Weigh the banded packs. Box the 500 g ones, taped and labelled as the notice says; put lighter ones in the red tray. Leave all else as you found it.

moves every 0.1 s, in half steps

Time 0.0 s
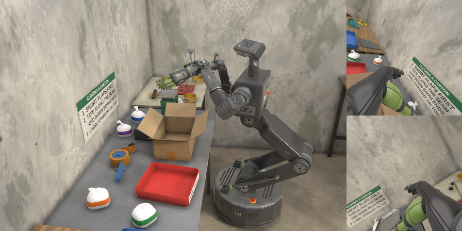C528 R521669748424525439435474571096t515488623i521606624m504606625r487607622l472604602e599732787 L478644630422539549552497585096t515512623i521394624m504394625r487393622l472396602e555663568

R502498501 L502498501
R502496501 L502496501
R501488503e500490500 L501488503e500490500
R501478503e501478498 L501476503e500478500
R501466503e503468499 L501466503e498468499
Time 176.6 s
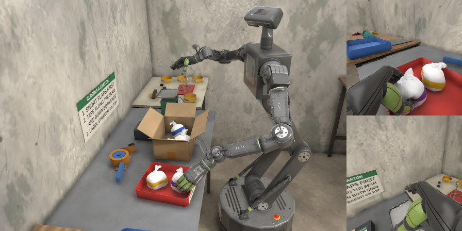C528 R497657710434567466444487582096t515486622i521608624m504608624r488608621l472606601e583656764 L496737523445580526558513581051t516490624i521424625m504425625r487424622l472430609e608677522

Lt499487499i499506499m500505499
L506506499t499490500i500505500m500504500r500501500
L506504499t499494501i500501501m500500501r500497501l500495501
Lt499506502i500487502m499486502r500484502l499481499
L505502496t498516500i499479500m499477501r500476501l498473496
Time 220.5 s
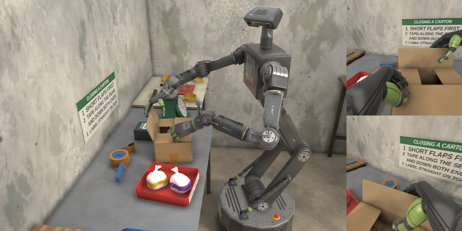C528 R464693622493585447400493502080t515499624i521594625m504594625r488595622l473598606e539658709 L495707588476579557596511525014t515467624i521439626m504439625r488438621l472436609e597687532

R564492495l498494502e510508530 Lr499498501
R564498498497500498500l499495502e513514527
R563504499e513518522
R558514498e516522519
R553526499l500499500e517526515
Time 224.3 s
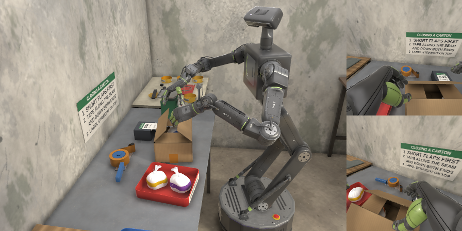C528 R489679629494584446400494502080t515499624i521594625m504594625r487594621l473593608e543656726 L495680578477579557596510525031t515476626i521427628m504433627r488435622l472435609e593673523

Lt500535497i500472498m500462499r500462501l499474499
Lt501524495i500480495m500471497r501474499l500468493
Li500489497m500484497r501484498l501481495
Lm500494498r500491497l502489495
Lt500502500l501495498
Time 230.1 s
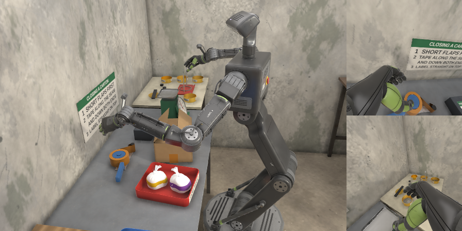C528 R513658723426567502490487599080t515499624i521594625m504594625r487594621l473593608e621640731 L416679563503573568600499497056t515489624i521418625m504418625r488417622l473415609e509663503

hold
hold
hold
hold
hold
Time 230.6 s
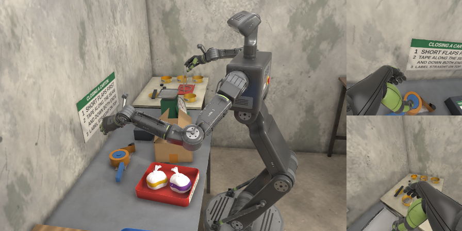C528 R513658724426567501490487599080t515499624i521594625m504594625r487594621l473593608e620641732 L417679563502573568600500497056t515489624i521418625m504418625r488417622l473415609e509663503

hold
hold
R504498501 L503522496
L501550492
L498574488
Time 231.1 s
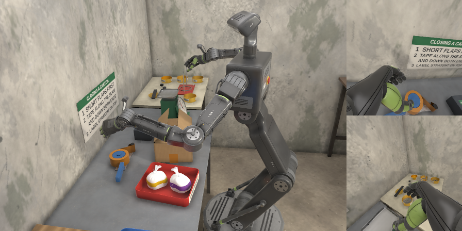C528 R513658724426567501490487599080t515499624i521594625m504594625r487594621l473593608e620641731 L417682562502573568600500497056t515489624i521418625m504418625r488417622l473415609e510665503

L496586483
L496594485
L494594487500498502500
L493586491
L495578493
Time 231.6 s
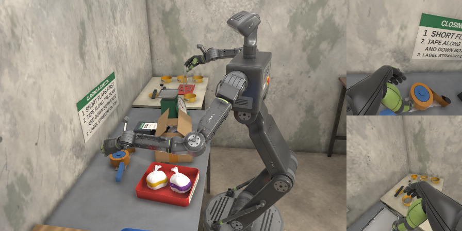C528 R513658723426567501490487599080t515499624i521594625m504594625r487594621l473593608e620641731 L415707559502573568600500497056t515489624i521418625m504418625r488417622l473415609e512675509

L499568496
L500556498
L500532498
hold
L502496500
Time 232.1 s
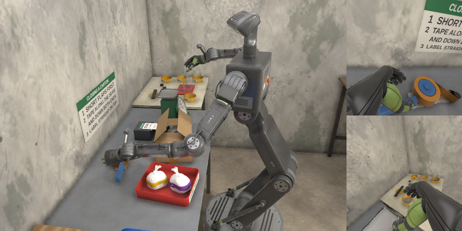C528 R513658724426567501490487599080t515499624i521594625m504594625r487594621l473593608e620641731 L414721558501573568600500498056t515489624i521418625m504418625r488417622l473415609e512679514

hold
L502502500
L503524507
L504548515500502500500
L507562519500504500500
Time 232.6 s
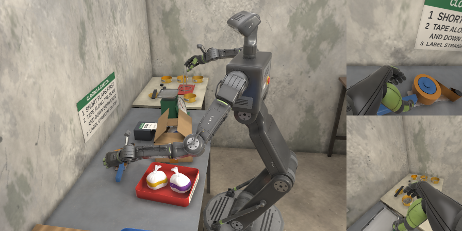C528 R513658724426567501490487599080t515499624i521594625m504594625r487594621l473593608e620641731 L415727559502573568600500497056t515489624i521418625m504418625r488417622l473415609e512681517

L509564520
L510558518
L508546517
L506536513
L505528509
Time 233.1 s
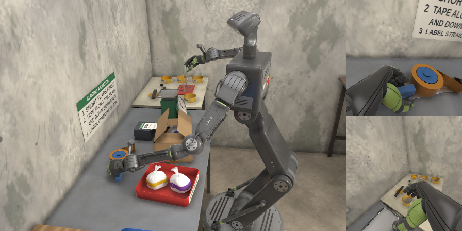C528 R513658724426567501490487599080t515499624i521594625m504594625r487594621l473593608e620641731 L416740564503573568600500496056t515489624i521418625m504418625r488417622l473415609e511686525

L503514505
hold
Ll499500500
Lr499499501
Lt500495500i500505500m500505500r499504501l499504500
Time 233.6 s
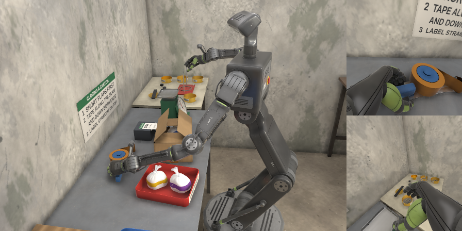C528 R513658724426567501490487599080t515499624i521594625m504594625r487594621l473593608e620641731 L416742564501573568600502496056t515489624i521418625m504418625r489418621l473415609e511686526

Lr499505501l499504500
Lt500495500i500505500m500505500r499505500l499504500
Lt500496500i500505500m500505500r499505500l499504500
Lt500496500i500505500m500505500r499505500l499505500
Lt500496500i500505500m500505500l499505500
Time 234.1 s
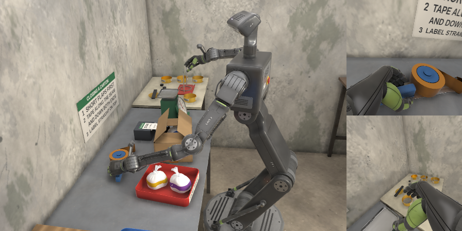C528 R513658724426567501490487599080t515499624i521594625m504594625r487594621l473593608e620641731 L416742565501573568600502496043t515483624i521425625m504425625r488421621l473420609e511686526

Lt500496500i500505500m500505500r499500500l499505500
Lt500496500i500505500m500505500r499499500l499506500
L508508501t500496500i500505500m500505500l499506500
Lt500496500i500505500m500505500l499506500
Lt500496500i500505500m500505500l499506500
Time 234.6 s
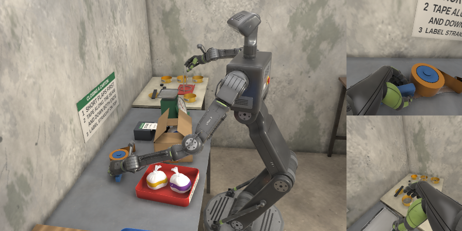C528 R513658724426567501490487599080t515499624i521594625m504594625r487594621l473593608e620641731 L416742565501573568600502496030t515477624i521433625m504433625r488421621l474426609e511686526

Lt500501500i500505500m500505500l499505500
Li500505500m500505500l498505500
Li500505500m500505500l498505500
Li500505500m500505500l498505500
Li500505500m500505500l498505500
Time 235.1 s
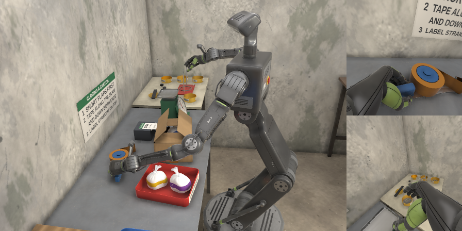C528 R513658724426567501490487599080t515499624i521594625m504594625r487594621l473593608e620641731 L416742565501573568600502496022t515478624i521441626m504441625r488421621l474434609e511686526

Lt500498500i500501500m500500499l498507500
Lt501487498i500505498m500502499r499501500l498510500
Lt502472492i499512495m500505497r499503500l498507501
Lt504461484i499520491m501509496r500506500
Li499521490m501510495l497500501
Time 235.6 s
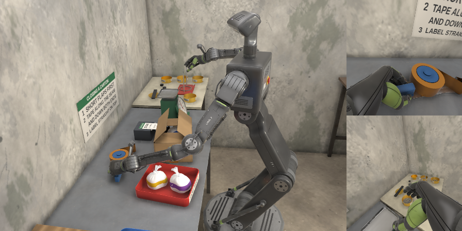C528 R513658724426567501490487599080t515499624i521594625m504594625r487594621l473593608e620641731 L416742565501574568600502496016t515473624i522442626m504442625r488422621l475443609e511686526

Lt504463484i497523489m501513494r500506499l497501500
Lr499505499
Li500524489m500514494r499504500l497502500
Ll496502500
L508502501
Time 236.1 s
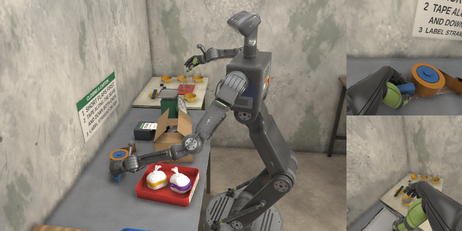C528 R513658724426567501490487599080t515499624i521594625m504594625r487594621l473593608e620641731 L416742565502574568600502496016t515473624i520443625m504442625r488428621l475443610e511686526

L508484501t505463484r500503500
L506458501
L502430498t505467487i500522491m501512495r500503500l500503499
L503416496504500501500t504466486i500523490r500503500e502476456
L503410494506500501500t501465485i499526488m501511494r500503500
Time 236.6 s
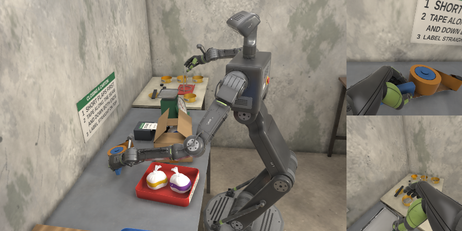C528 R513658724426567501490487599080t515499624i521594625m504594625r487594621l473593608e620641731 L417731565503574568600500496016t518473624i523442626m504443625r488433621l473446609e513683518

L503406492508500499500i496525488r500503499
L501404490510500499500r500503499
L500402486514500500500
L501398482518500501500
L503396478520502501500
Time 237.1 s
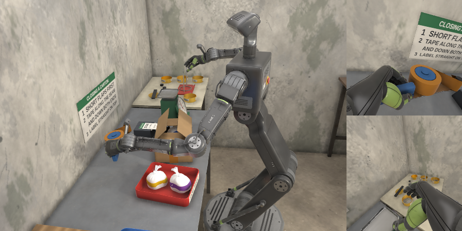C528 R513658724426567501490487599080t515499624i521594625m504594625r487594621l473593608e620641731 L416706561503567574600500496016t518473624i521441626m504443625r488436620l473447609e513676509

L503396476520502501500
L503396476520500501500
L503400478520500501500
L503408480518500501500
L502428484514500500500e493478489
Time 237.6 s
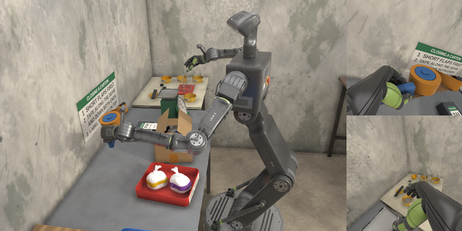C528 R513658723426567501490487599080t515499624i521594625m504594625r487594621l473593608e620641731 L416680556503554584600500496016t518473624i521441626m504443625r488436620l473447609e513669504

L503450490510500499500t500465485r500501500e495484493
L503474496e496494499
L502488498504500501500e498500502
Le500502502
L504496501504500503500
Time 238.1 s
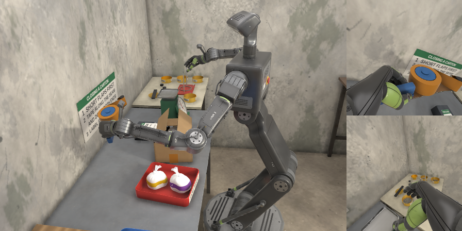C528 R513658723426567501490487599080t515499624i521594625m504594625r487594621l473593608e620641731 L416674554504551586600500496016t517473624i521442626m504443625r488437620l473447609e512667503

hold
Lt499465485m501512494r500501500
L502494500502500500500
hold
Lr501514494l505509496
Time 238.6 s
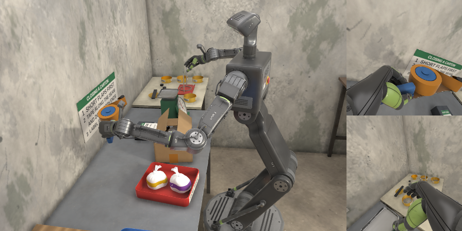C528 R513658723426567501490487599080t515499624i521594625m504594625r487594621l473593608e620641731 L416674554503550586600500496016t517473624i521442626m505443625r488438620l473447609e512667503

L504496501l506511494
Lr501514493l506511494
Lm500511495r501513492l506510493
Li498523489m500509496r501513492l506510493
Lr502512491l506510492
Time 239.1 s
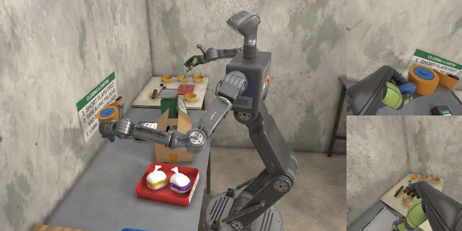C528 R513658723426567501490487599080t515499624i521594625m504594625r487594621l473593608e620641731 L416674554503550586600500496015t518475624i521443626m504446624r488450615l476457604e512667503

Lm501507496r501512491l505510492
Lt496463485
hold
hold
B496499501
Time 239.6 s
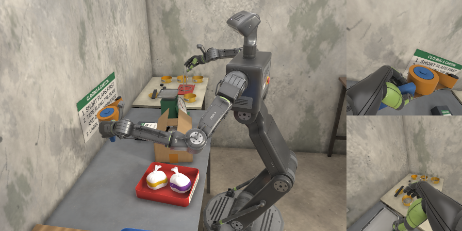C528 R513658723426567501490487599080t515499624i521594625m504594625r487594621l473593608e620641731 L416674554503550586600500496015t519475625i522444625m505447623r489451614l477459602e512667503

B486497505
B471493510
B458490514
B448487517
B444486518
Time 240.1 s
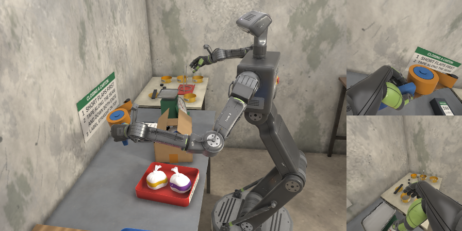C528 R525657716426567499486487598080t515499624i521594625m504594625r487594621l473593608e633640729 L435674544500550587600500500015t519476625i522444625m505447623r489451614l477460602e534667495

B446486518
B453489516
B464491512
B479495507
B493498503
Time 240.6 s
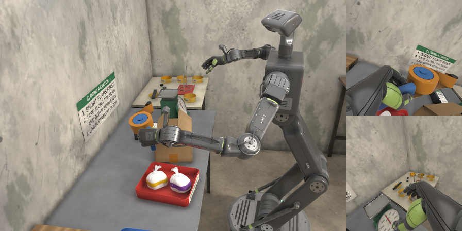C528 R544657708426567495481487597080t515499624i521594625m504594625r487594621l473593608e647641726 L462673531495550586600501505015t519476625i522444625m505447623r489451614l477460602e561667489

hold
hold
hold
hold
hold
